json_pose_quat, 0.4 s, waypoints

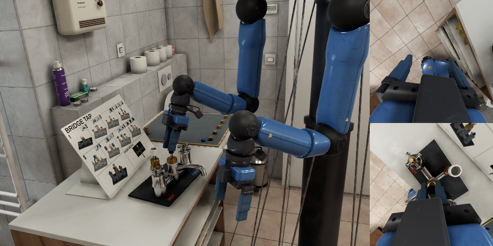R 469 -171 1058, 34 5 -94, 15 -99 1, 22. L 464 215 1033, 20 0 -98, 0 -100 0, 94. Base. Camera 875 862 1564, -39 -85 -36, -90 44 -7
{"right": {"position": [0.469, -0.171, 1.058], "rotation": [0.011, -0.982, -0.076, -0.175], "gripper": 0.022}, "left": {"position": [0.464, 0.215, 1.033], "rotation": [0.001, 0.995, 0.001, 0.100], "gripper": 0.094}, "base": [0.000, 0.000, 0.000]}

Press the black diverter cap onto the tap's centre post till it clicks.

{"right": {"position": [0.469, -0.171, 1.044], "gripper": 0.012}}
